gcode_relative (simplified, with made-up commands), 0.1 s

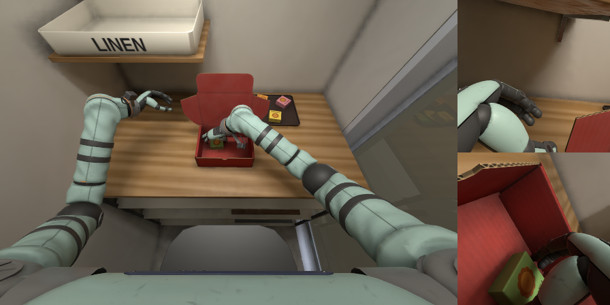R 515 54 847, 27 0 -96, 0 100 0, 67, tips 13 -1 104, 18 79 105, 3 78 105. L 570 218 1000, 21 -79 -57, -97 -25 0, 32, tips 13 -17 104, 18 -61 105, 3 -61 105. Base. Head 0 52. Camera 115 1 1388, 54 0 -84, 0 -100 0

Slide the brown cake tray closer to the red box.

T1 G91 G1 X-0.9 Y-0.1 Z23.2 A0.0 B0.0 C0.0 S66.8
T1 M100 (thumb) -0.1 1.4 0.0
T2 G91 G1 X0.0 Y0.0 Z0.0 A0.0 B0.0 C0.0 S32.1
